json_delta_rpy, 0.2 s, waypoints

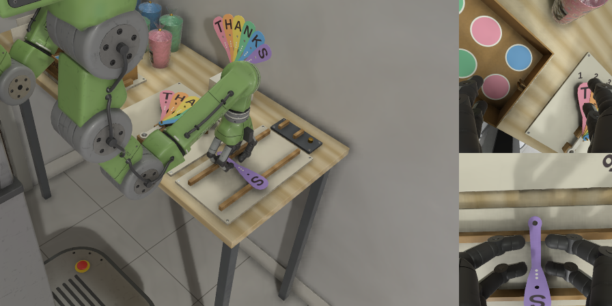R 421 -210 803, 0 0 -100, 100 -1 0, 21, tips 18 -19 130, 18 19 131, -18 19 131, -18 -18 130. L 405 232 912, 28 -3 -96, 59 -78 20, 126, tips 18 74 147, 18 -74 147, -18 -74 147, -18 74 147. Base. Camera -287 -766 1671, 57 45 -68, 68 -72 9

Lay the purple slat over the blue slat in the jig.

{"right": {"position": {"x": 0.1, "y": -0.6, "z": -4.5}, "rotation": {"roll": 0.0, "pitch": -0.1, "yaw": 0.0}, "grip": 0.09, "thumb": {"thumb_x": 0.0, "thumb_y": 5.9, "thumb_z": 0.0}, "index": {"index_x": 0.0, "index_y": -5.1, "index_z": -0.6}, "middle": {"middle_x": 0.0, "middle_y": -6.0, "middle_z": -1.0}, "ring": {"ring_x": 0.0, "ring_y": 5.0, "ring_z": 0.0}}, "left": {"position": {"x": -0.1, "y": 0.1, "z": 0.0}, "rotation": {"roll": 0.0, "pitch": -0.1, "yaw": 0.0}}, "base": {"forward": 0.2, "left": 0.0, "turn_left": 0.0}}
